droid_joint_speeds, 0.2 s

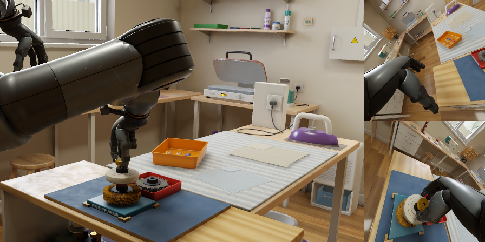R joints 110 87 -113 116 107 -36 1, 581 -226 980, -1 0 -100, 76 65 -1, 44, tips 17 17 123, 26 77 125, 6 77 124, -13 41 66. L joints 90 51 -50 99 69 -98 62, 616 75 1193, 0 0 -100, -100 0 0, 96, tips 17 13 122, 29 -106 123, 6 -107 125, -18 -107 121. Torso joints 591. Camera -351 -669 1291, 94 29 -19, 30 -95 4

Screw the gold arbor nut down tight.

[-1.06, -0.19, 1.37, -0.72, 1.29, -0.89, -2.41, 0.54, 0.000, 0.000, 0.000, 0.000, 0.000, 0.000, 0.000, 0.000, 0.000, 0.000, 0.000, 0.000, -0.01, 0.01, 0.00, 0.01, 0.00, 0.00, 0.00, 0.00, 0.000, 0.000, 0.000, 0.000, 0.000, 0.000, 0.000, 0.000, 0.000, 0.000, 0.000, 0.000, 0.002]
